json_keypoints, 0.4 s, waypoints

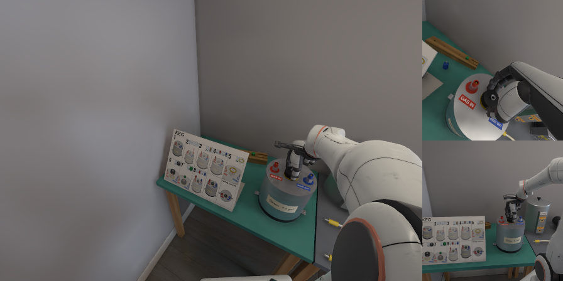R 508 -209 243, 0 -1 -100, 91 -42 0, 45, tips 12 31 176, 36 95 178, 9 100 178, -14 61 79, -31 59 72. Base. Camera 27 153 787, 79 -3 -61, -4 -100 0
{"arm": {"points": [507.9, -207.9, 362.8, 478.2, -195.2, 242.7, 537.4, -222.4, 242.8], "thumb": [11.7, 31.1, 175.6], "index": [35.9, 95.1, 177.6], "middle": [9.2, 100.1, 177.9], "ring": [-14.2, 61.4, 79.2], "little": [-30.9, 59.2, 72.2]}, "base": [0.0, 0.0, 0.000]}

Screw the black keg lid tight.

{"arm": {"points": [508.0, -207.9, 362.8, 487.5, -199.5, 242.7, 528.1, -218.1, 242.8], "thumb": [33.9, 67.5, 165.6], "index": [31.8, 77.1, 172.5], "middle": [8.0, 79.8, 170.8], "ring": [-14.5, 61.9, 78.8], "little": [-30.3, 59.1, 72.3]}, "base": [0.1, -0.1, 0.000]}
